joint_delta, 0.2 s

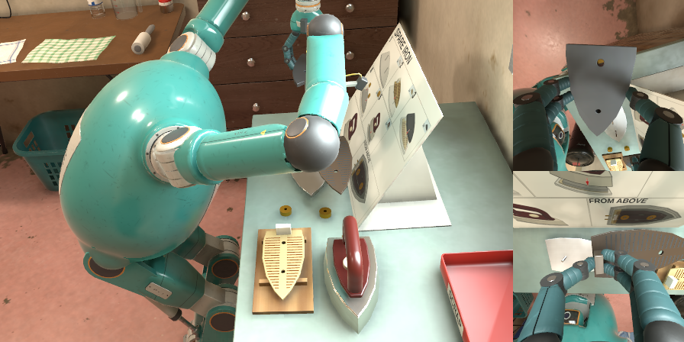R joints 137 71 -69 118 -61 100 -7, 405 -137 119, 1 0 -100, -3 -100 0, 5, tips 0 -11 144, 12 11 146, -12 11 146. L joints 153 78 -87 116 -53 96 46, 402 161 142, -3 -3 -100, 90 -43 -1, 74, tips 0 47 145, 12 -45 147, -12 -42 147. Torso joints 321. Base. Camera 246 -1222 830, -1 81 -59, 99 -6 -9

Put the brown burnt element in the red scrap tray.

R504556521485507546444495t500529482i500474486m500476487 L502500501498502502499485t500459490i500534494m500532493
